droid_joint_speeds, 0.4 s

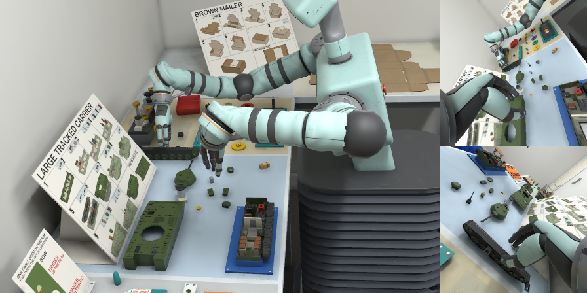R joints 77 15 -17 65 102 -114 -10, 607 4 68, 0 0 -100, 0 100 0, 28, tips 12 19 104, 17 59 105, 4 59 105. L joints 79 127 -60 122 161 -68 -29, 391 351 202, 0 0 -100, -53 85 0, 26, tips 12 -20 104, 18 -59 106, 4 -59 105. Torso joints 149. Base. Camera 160 1417 919, 17 -84 -52, -99 -14 -9

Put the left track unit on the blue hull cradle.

[-0.04, 0.00, 0.00, 0.01, -0.02, 0.02, -0.03, 0.65, 0.000, 0.000, 0.000, 0.000, 0.000, 0.000, 0.000, 0.000, 0.000, 0.00, 0.00, 0.00, 0.00, 0.00, 0.00, 0.00, 0.68, 0.000, 0.000, 0.000, 0.000, 0.000, 0.000, 0.000, 0.000, 0.000, 0.000, 0.000, 0.000, 0.000]
